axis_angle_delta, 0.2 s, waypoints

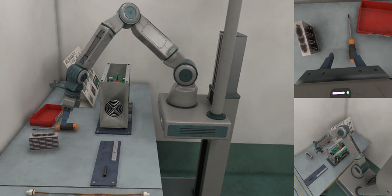R 613 160 78, 27 1 -96, 6 -100 1, 61. Base. Camera 320 1250 639, -6 -92 -38, -100 4 6

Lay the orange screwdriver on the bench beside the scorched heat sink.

position: -0.1 -3.0 0.4; rotation: -0.07 0.92 0.40 10.5; gripper: 6.1
base: 0.0 0.0 0.0
